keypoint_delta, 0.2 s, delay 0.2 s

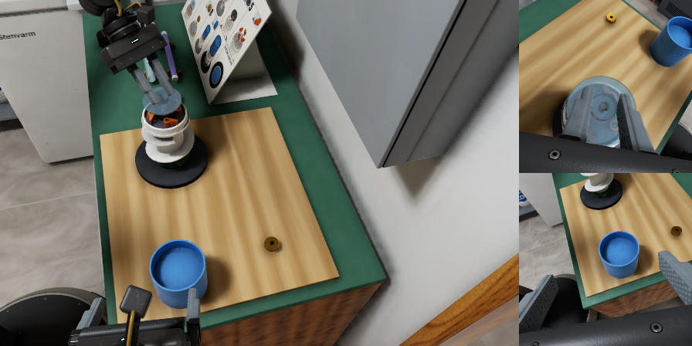R -112 557 183, -7 65 76, 99 -3 12, 110. L -157 611 620, 51 71 -49, -69 0 -72, 26. Camera 837, 5 81 58, 100 -6 0

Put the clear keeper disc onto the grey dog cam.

R500500500 L501522500517499519481499481
